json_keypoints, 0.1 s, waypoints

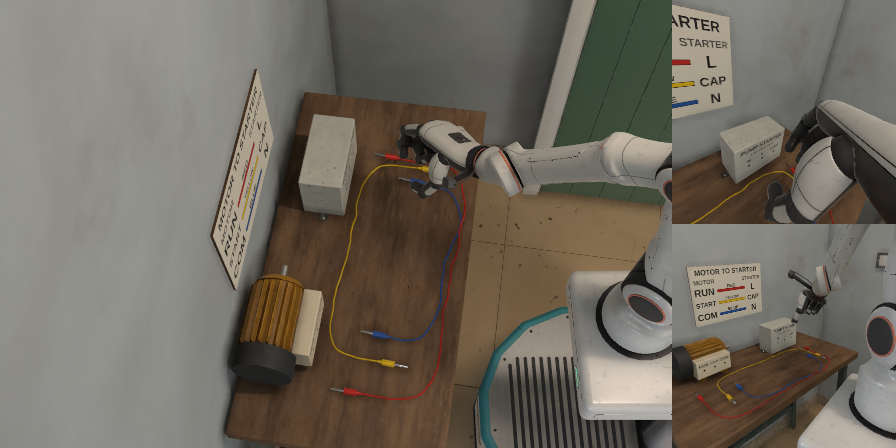R 514 -322 233, 50 1 -86, 35 -92 19, 33, tips 22 28 165, 23 101 160, 9 62 106, -14 57 94, -30 55 85. Base. Camera 550 620 1848, 6 -45 -89, -100 -2 -6
{"arm": {"points": [453.9, -323.9, 336.5, 504.9, -298.3, 227.8, 523.4, -346.5, 237.8], "thumb": [22.2, 27.7, 164.9], "index": [22.8, 101.2, 160.3], "middle": [8.5, 61.8, 105.9], "ring": [-14.3, 56.7, 93.7], "little": [-30.4, 55.3, 84.9]}, "base": [0.0, 0.0, 0.000]}

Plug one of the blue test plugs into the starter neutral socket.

{"arm": {"points": [445.2, -338.0, 296.3, 503.7, -316.2, 190.9, 516.5, -362.8, 199.9], "thumb": [22.5, 29.1, 160.1], "index": [23.8, 95.3, 156.7], "middle": [8.5, 61.9, 105.9], "ring": [-14.8, 56.6, 94.7], "little": [-30.1, 55.3, 84.7]}, "base": [0.1, -0.3, 0.000]}
